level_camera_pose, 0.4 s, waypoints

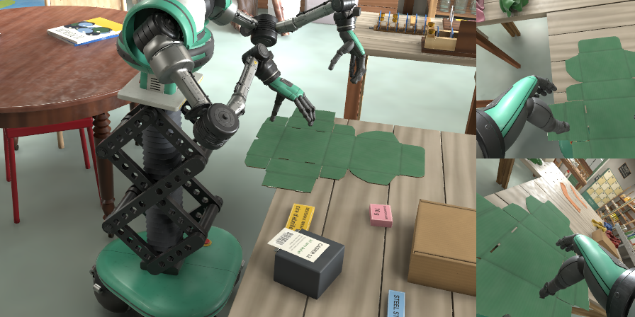R 185 818 1762, 6 99 -8, 97 -8 -25, 96, tips 15 -12 123, 21 106 124, 4 106 126, -13 107 122, -28 104 102. L 362 741 1960, -43 82 -39, -88 -48 -4, 79, tips 15 -1 125, 21 -94 126, 4 -96 125, -12 -96 122, -27 -93 108. Base. Camera 1710, 1 48 88, 100 -3 0
R546704691506599492597492475096t500500500i500500500m500500500r500500500l500500500 L590685740457582461412452496079t500500500i500500500m500500500r500500500l500500500 B500500500

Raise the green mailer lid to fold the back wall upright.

R545714709515599492595483475096 L598685740454565439423437490058t500482500i500511500m500509500r500510500l500505502
